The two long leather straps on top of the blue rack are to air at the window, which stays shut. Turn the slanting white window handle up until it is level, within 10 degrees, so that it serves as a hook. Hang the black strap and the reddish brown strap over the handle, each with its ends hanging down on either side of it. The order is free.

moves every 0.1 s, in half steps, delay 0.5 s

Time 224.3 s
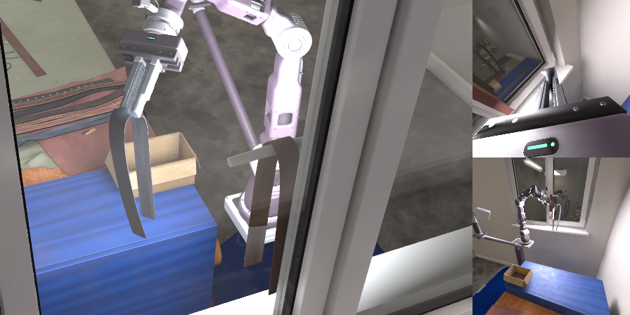C540 R467691508478547414405510530011e537684572

R557446407485486509500
R553452411489490506500
R548460418492494503500
R542470428494496501500
R536478439
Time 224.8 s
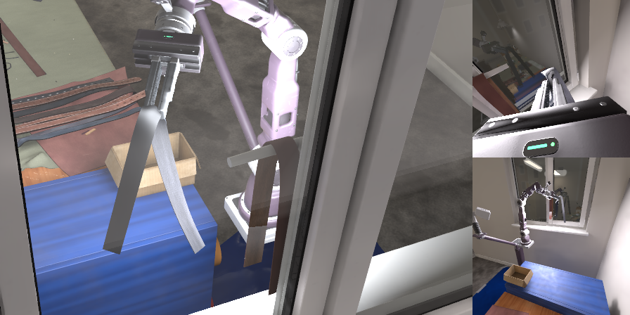C540 R480674485492531405400503509011e534684570

R528484452
R522488462
R514494473498500500500
R509496484
R505498493
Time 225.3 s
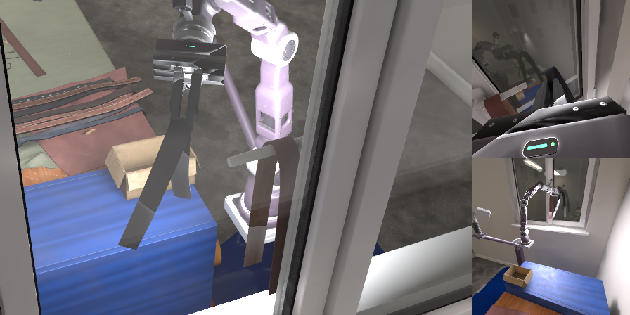C540 R491665465498525403400500502011e529685564

hold
hold
hold
hold
hold
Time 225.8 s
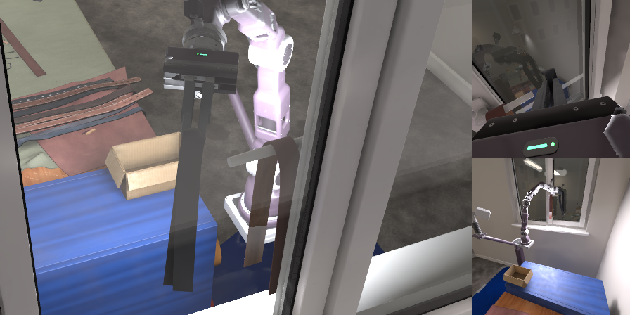C540 R496663458498525403400500502011e527686560

hold
hold
hold
hold
hold
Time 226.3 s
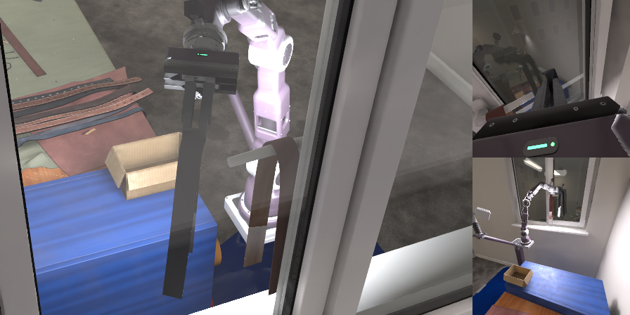C540 R496663458498524403400500502011e527686559

hold
hold
R517500495500496500500
R537500489500490500500
R554500494500480500500
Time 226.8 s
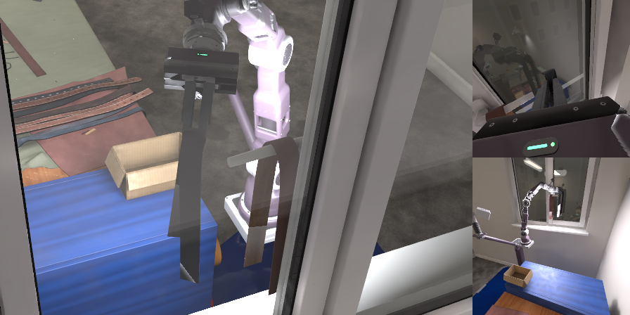C540 R496663458498524403400500502011e527686559

R560500506500470500500
R558500518500464500500
R555502525500460500500
R547510526500462500500
R537520524500468500500
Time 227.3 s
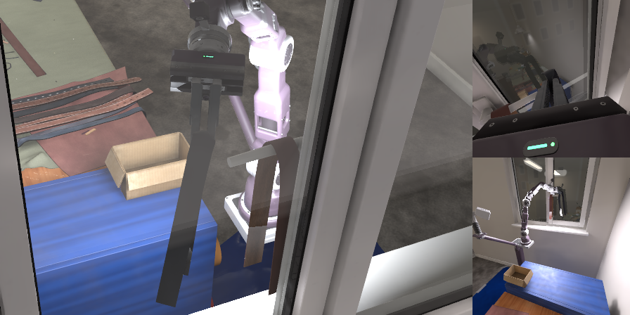C540 R500663456502524403400500498011e528686559

R520532519500480500500
R507542515500488500500
R498540511502494500500
R497532509502496500500
R499518504
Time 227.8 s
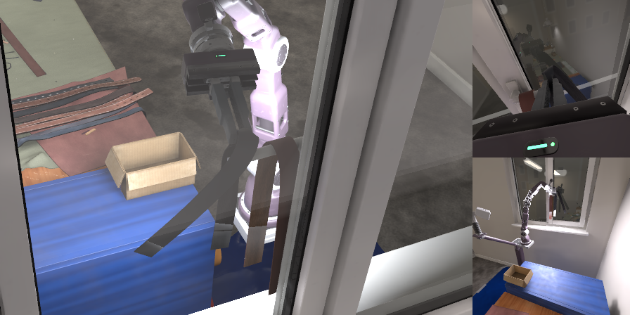C540 R513664461530524408405500469010e525686559

hold
hold
hold
hold
hold
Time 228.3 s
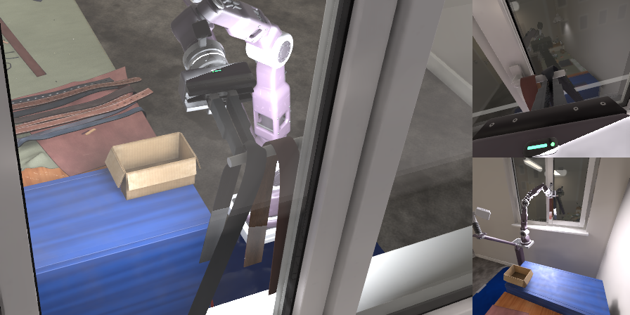C540 R515672464537524410408500461010e527685563

hold
hold
hold
hold
hold
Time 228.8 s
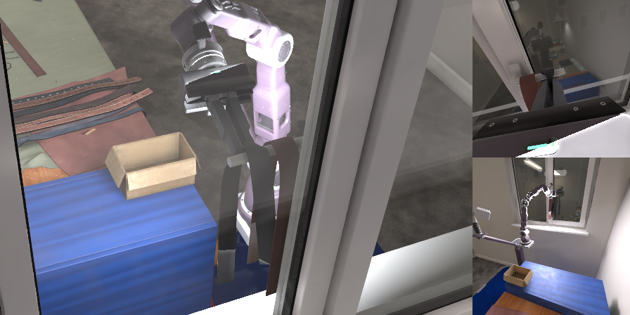C540 R515673464538524411408500461010e527685563

hold
hold
hold
hold
hold
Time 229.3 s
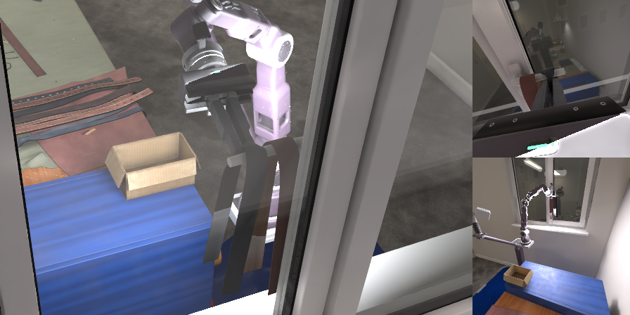C540 R515673464538524410408500461010e527685563

hold
hold
hold
hold
hold
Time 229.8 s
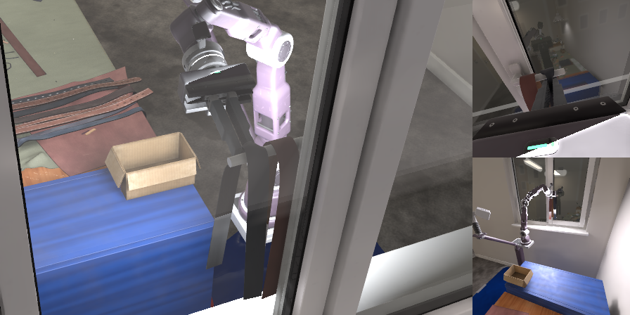C540 R515673464538524410408500461010e527685563

hold
hold
hold
hold
hold
